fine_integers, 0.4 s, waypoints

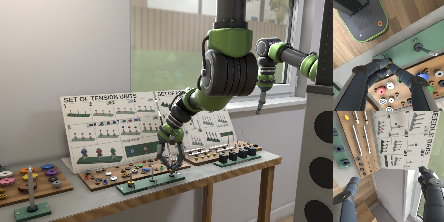R 457 -267 256, 69 -8 -72, 72 4 69, 126, tips 0 -75 146, 12 74 147, -12 74 147. L 388 160 49, -3 -5 -100, 53 85 -6, 0, tips 0 10 144, 12 -8 146, -12 -7 146. Base. Camera -420 669 423, 84 -50 -19, -51 -86 2
45690,-26653,25581,17425,17473,6144,12610,0,-7489,14557,1151,7371,14671,-1152,7371,14671,38790,16017,4862,-8625,-30029,943,30,0,987,14447,1152,-767,14639,-1152,-739,14629,0,0,0

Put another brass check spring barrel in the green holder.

45659,-26633,25603,17422,17467,6154,12610,0,-7483,14560,1151,7360,14675,-1152,7360,14675,38746,16010,3875,-8617,-30032,940,0,0,386,14210,1152,-193,14402,-1152,-209,14409,17,-14,-1
